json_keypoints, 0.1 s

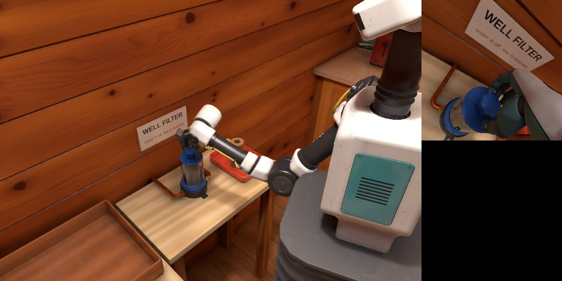R 573 -249 193, 0 0 -100, 88 -48 0, 46, tips 8 16 124, 23 77 126, 4 77 126, -13 70 122, -28 73 110. Base. Camera 59 612 956, 36 -73 -58, -91 -42 -4
{"arm": {"points": [573.0, -248.5, 313.0, 543.9, -233.3, 193.0, 601.8, -264.7, 193.0], "thumb": [7.6, 16.4, 123.7], "index": [23.5, 77.5, 125.6], "middle": [3.8, 77.0, 125.7], "ring": [-13.0, 70.1, 122.1], "little": [-28.1, 72.9, 109.7]}, "base": [0.0, 0.0, 0.000]}

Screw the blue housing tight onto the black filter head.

{"arm": {"points": [572.2, -248.9, 337.3, 527.3, -224.5, 217.3, 617.0, -273.3, 217.3], "thumb": [13.8, -2.5, 123.7], "index": [21.4, 95.3, 125.1], "middle": [3.8, 94.6, 125.6], "ring": [-13.0, 94.3, 122.0], "little": [-28.2, 93.1, 107.4]}, "base": [0.0, 0.1, 0.000]}
